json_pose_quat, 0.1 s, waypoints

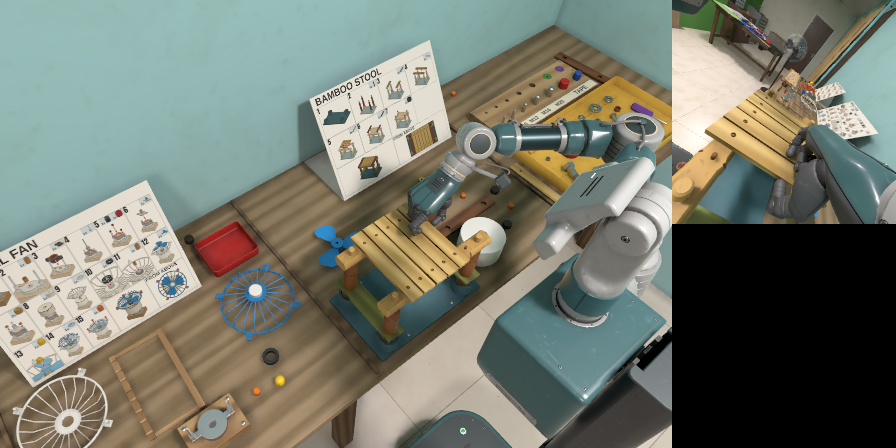R 411 -81 206, -4 16 -99, 0 99 16, 20, tips 17 22 106, 17 71 107, 6 43 70, -10 40 63, -21 38 55. Base. Camera -37 526 1181, 48 -38 -80, -62 -79 0
{"arm": {"position": [0.411, -0.081, 0.206], "rotation": [0.020, 0.002, -0.997, -0.081], "gripper": 0.020, "thumb": [0.017, 0.022, 0.106], "index": [0.017, 0.071, 0.107], "middle": [0.006, 0.043, 0.070], "ring": [-0.010, 0.040, 0.063], "little": [-0.021, 0.038, 0.055]}, "base": [0.000, 0.000, 0.000]}

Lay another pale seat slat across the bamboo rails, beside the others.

{"arm": {"position": [0.412, -0.082, 0.211], "rotation": [0.019, 0.001, -0.997, -0.081], "index": [0.017, 0.072, 0.107]}, "base": [0.001, 0.000, 0.000]}
